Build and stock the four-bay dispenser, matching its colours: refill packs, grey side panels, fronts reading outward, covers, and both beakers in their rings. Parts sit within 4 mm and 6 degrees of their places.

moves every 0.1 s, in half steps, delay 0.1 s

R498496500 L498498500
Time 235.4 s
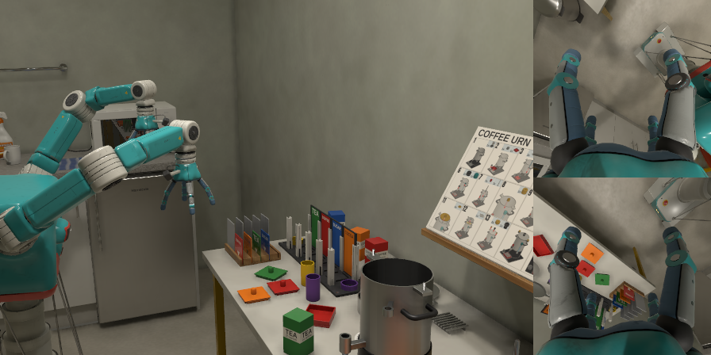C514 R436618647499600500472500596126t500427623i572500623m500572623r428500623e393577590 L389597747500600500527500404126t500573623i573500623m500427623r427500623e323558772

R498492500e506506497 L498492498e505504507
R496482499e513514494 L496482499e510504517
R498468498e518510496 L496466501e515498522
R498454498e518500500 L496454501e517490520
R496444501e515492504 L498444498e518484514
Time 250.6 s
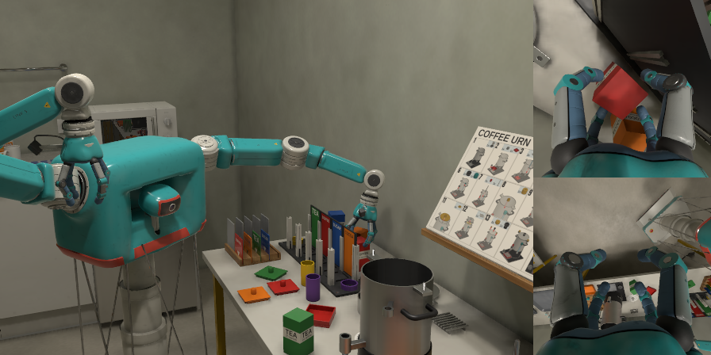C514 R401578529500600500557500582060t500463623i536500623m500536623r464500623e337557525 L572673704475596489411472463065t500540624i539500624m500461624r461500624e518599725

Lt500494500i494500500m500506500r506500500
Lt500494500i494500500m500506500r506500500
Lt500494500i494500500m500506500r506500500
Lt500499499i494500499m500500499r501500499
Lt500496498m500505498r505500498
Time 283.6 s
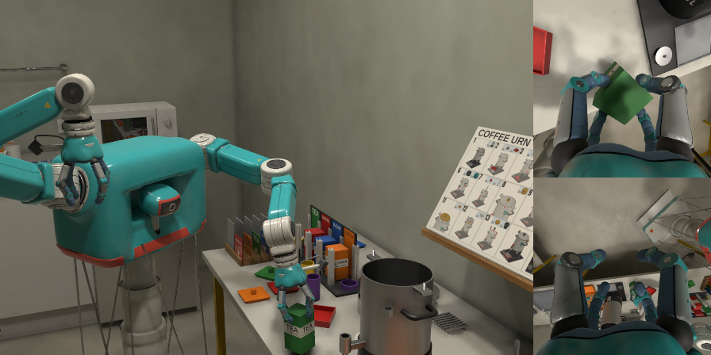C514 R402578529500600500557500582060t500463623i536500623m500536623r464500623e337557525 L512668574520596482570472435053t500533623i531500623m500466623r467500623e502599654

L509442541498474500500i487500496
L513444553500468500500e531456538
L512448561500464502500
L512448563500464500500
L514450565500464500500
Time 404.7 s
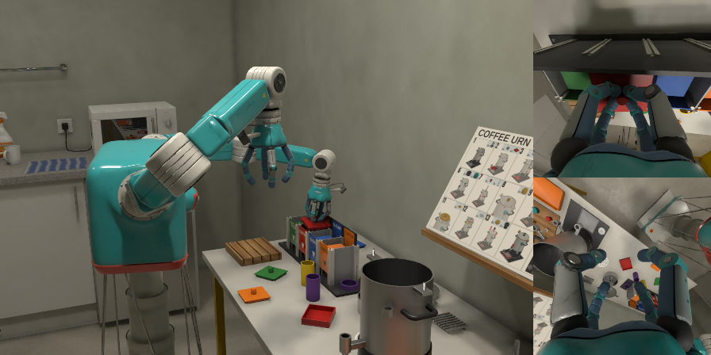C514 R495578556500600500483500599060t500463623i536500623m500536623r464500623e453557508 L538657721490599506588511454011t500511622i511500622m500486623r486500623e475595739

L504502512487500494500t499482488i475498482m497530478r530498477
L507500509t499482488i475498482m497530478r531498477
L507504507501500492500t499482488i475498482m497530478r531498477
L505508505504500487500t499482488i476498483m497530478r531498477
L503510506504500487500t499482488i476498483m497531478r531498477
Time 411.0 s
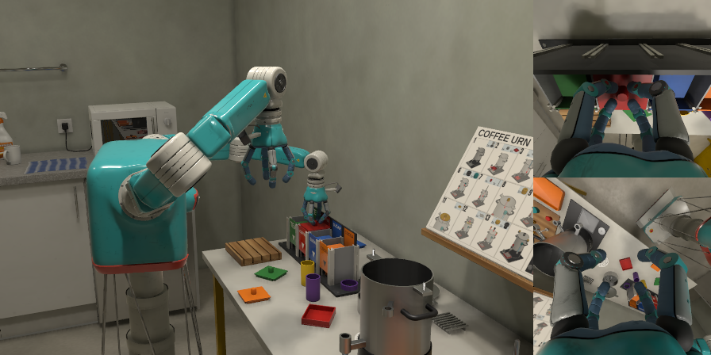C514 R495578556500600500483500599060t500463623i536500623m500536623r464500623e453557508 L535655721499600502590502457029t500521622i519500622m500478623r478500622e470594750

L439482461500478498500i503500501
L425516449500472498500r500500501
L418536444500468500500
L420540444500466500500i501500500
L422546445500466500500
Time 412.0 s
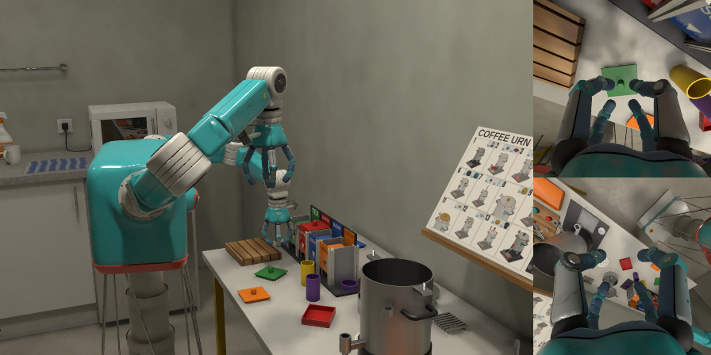C514 R495578556500600500483500599060t500463623i536500623m500536623r464500623e453557508 L499672697500600501600500507032t500522623i523500623m500477623r478500623e463604757

L485522490500490500500
L494506497500496500500
hold
hold
hold
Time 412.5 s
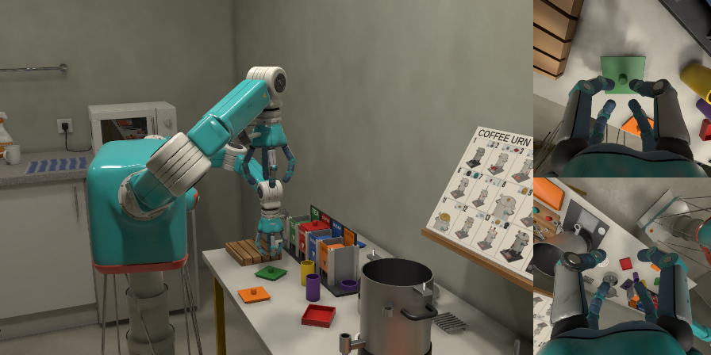C514 R495578556500600500483500599060t500463623i536500623m500536623r464500623e453557508 L496676695500600500599500514032t500522623i523500623m500477623r478500623e463606756

hold
L500518498
L499540496500498500500
L498552496
L498552496t500496500i496500500m500503500r505500500
L498542498t500495500i495500500m500504500
L498528500t500495500i495500500r506500500
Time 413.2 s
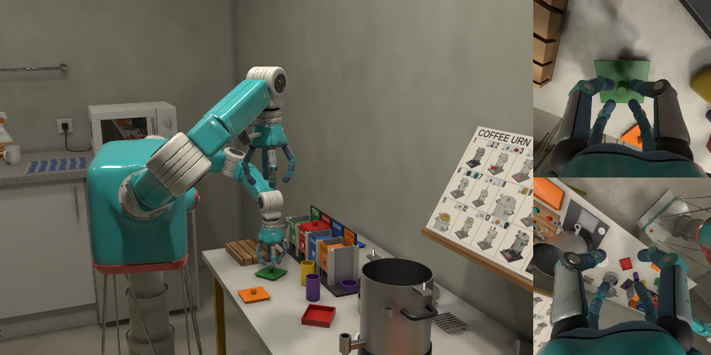C514 R495578556500600500483500599060t500463623i536500623m500536623r464500623e453557508 L496688694500600500599500514028t500520623i521500623m500478623r480500623e463613754

L500514500t500495500i495500500m500504500r506500500
Lt500495500i495500500m500504500r506500500
Lt500495500i495500500m500504501r506500500
Lt500495500i494500500m500504500r506500499
Lt500495500i499500500m500501500r501500499
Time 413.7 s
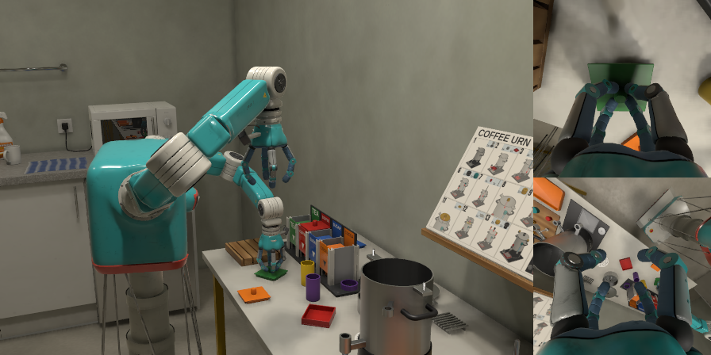C514 R495578556500600500483500599060t500463623i536500623m500536623r464500623e453557508 L496691694500600500599500514016t500513623i515500624m500483624r487500624e463615753

Lt500496498i492500496m500508497r509500496
L498496500t500488492i480500488m500520489r521500488
L498482500t500481486i470500478m500530479r530500478
L500462500500498500500t500480485i469500476m500531477r531500476
L502438502500488500500t500481487i469500477r530500477
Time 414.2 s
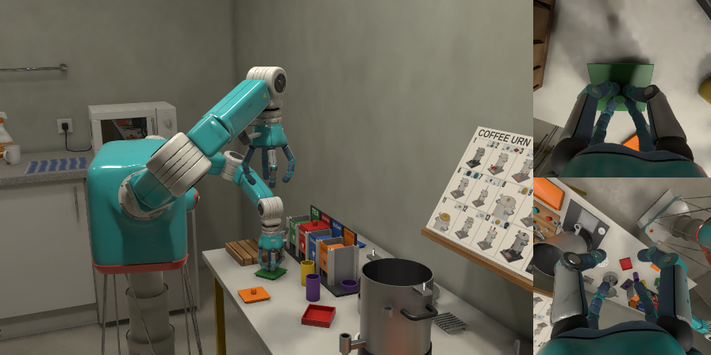C514 R495578556500600500483500599060t500463623i536500623m500536623r464500623e453557508 L496687694500600500599500515011t500510622i513500623m500485623r489500623e463613754

L505422507502478500500
L510414519504470501500t500482488e504448514
L518410530504466501500
L528414543504464501500
L535424554504464501500
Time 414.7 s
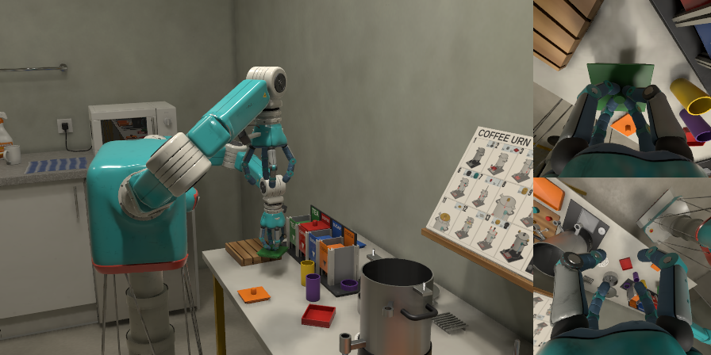C514 R495578556500600500483500599060t500463623i536500623m500536623r464500623e453557508 L500666700498600503591500541011t500509622i513500623m500485623r489500623e463600759

L540436563504464501500
L543446571504466503500
L548456575502466504500
L550464578502464504500
L551472580504464501500i469499477r529499478
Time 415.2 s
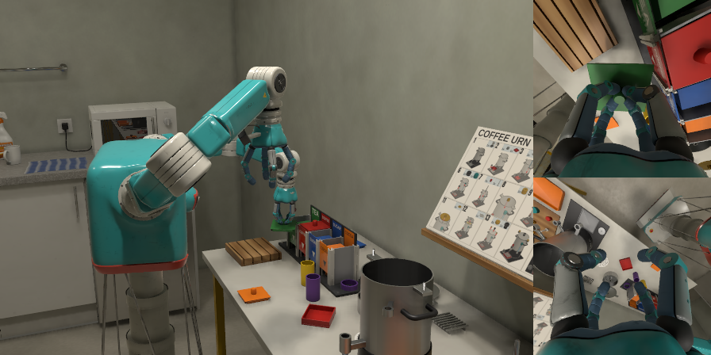C514 R495578556500600500483500599060t500463623i536500623m500536623r464500623e453557508 L512654717495600505575501566011t500509622i513500623m500485623r489500623e461593762

L551480580504466501500
L553492582502466504500
L550500578502466504500
L538512562504472501500
L526516543502478502500i469499477m501531477r529499478
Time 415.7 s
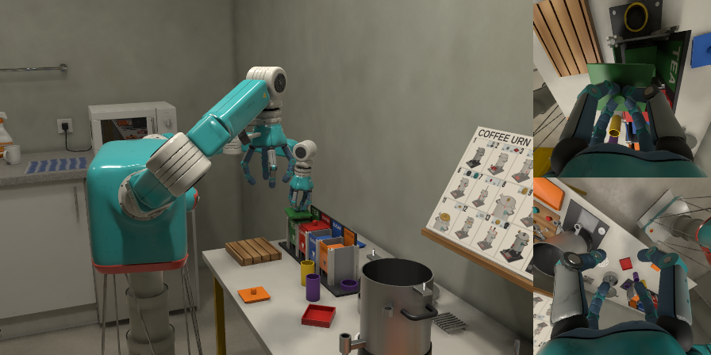C514 R495578556500600500483500599060t500463623i536500623m500536623r464500623e453557508 L525652739489599505551501586011t500509622i513500623m500485623r489500623e463592759

L513512521502488500500i469499477m501531477r529499478
Li469499477m501531477r529499478
L498498500i469498477m501531477r529498478
Li469498477m501531477r529498478
Lt500483488i469498477m501531477r529498478
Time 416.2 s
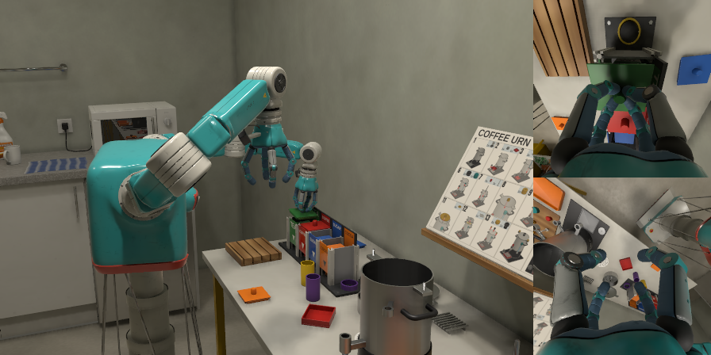C514 R495578556500600500483500599060t500463623i536500623m500536623r464500623e453557508 L528654743489599506544500590011t500510622i513500623m500485623r489500623e464593758

Li469498477m501531477r529498478
Li469498477m501531477r529498478
Li469498477m501531477r529498478
L500498500i469498477m501531477r529498479
L504504503498498498500i469498477m501531477r529498479
L507512505496496499500i469498477m501531477r529498479
L504514503i469498477m501531477r529498479
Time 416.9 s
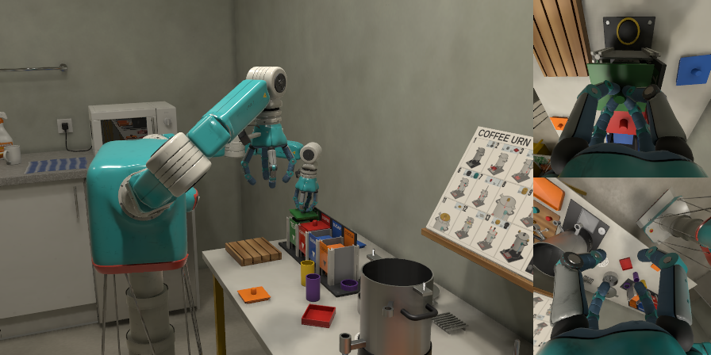C514 R495578556500600500483500599060t500463623i536500623m500536623r464500623e453557508 L529656743490599504543501590011t500510622i513500623m500485623r489500623e464594757

L502510500i469498477m501531477r529498479
L499506496t500483489i469498477m501531477r529498479
L499502496500500498500i469498477m501531477r529498479
L500502500491500495500i469498477m501531477r529498479
L499502506485500494500i469498477m501531477r529497479
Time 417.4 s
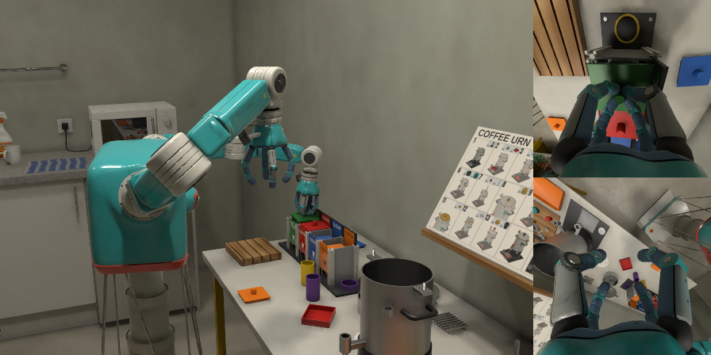C514 R495578556500600500483500599060t500463623i536500623m500536623r464500623e453557508 L530658743491600501543503590011t500510622i513500623m500485623r489500623e464596757

L501500506487500496500i469498477m501531477r529497479
L503500506i469497477m501531477r529497479
L502502502501500494500i469497477m501531477r529497479
L498506500504498487500i469497477m501531476r528497479
L496508501504498485500i469497477m502531476r528497479
